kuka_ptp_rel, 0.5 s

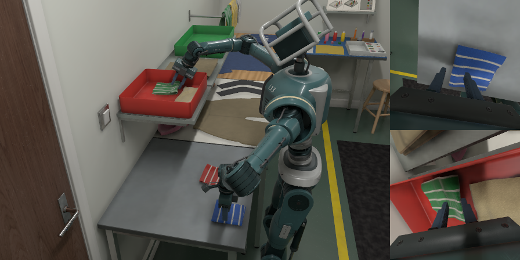R joints 105 45 -95 92 -100 76 139, 593 -225 387, 47 1 -88, -88 0 -47, 30. L joints 73 68 -123 129 -131 60 75, 252 275 60, 0 1 -100, 1 -100 -1, 43. Torso joints 506. Base. Camera 87 1351 1095, 22 -83 -51, -97 -24 -3

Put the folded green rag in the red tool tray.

R: PTP_REL {A1 0.53, A2 0.24, A3 0.34, A4 0.51, A5 0.35, A6 0.72, A7 0.12}
